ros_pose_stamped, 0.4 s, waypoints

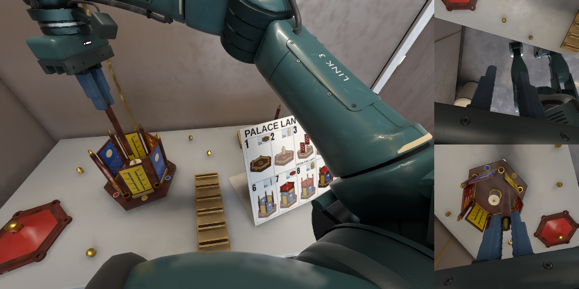R 494 24 358, -1 0 -100, -81 58 1, 13. L 341 184 436, 0 2 -100, -31 -95 -2, 28. Base. Head -28 43. Camera 103 -39 526, 65 -34 -68, -46 -89 0
right_pose: {position: {x: 0.4936, y: 0.0242, z: 0.3579}, orientation: {x: 0.458, y: -0.889, z: -0.002, w: 0.004}}
right_gripper: {position: 0.0125}
left_pose: {position: {x: 0.3406, y: 0.1839, z: 0.4358}, orientation: {x: -0.988, y: 0.155, z: 0.002, w: 0.008}}
left_gripper: {position: 0.0276}
base: {forward: 0.0000, left: 0.0000, turn_left: 0.000}
head: {pan: -0.482, tilt: 0.742}

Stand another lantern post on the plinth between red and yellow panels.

right_pose: {position: {x: 0.4840, y: 0.0886, z: 0.3144}, orientation: {x: 0.518, y: -0.856, z: -0.003, w: 0.003}}
right_gripper: {position: 0.0000}
left_pose: {position: {x: 0.3407, y: 0.1841, z: 0.4356}, orientation: {x: -0.988, y: 0.155, z: 0.002, w: 0.008}}
base: {forward: 0.0001, left: 0.0002, turn_left: 0.000}
head: {pan: -0.481, tilt: 0.742}
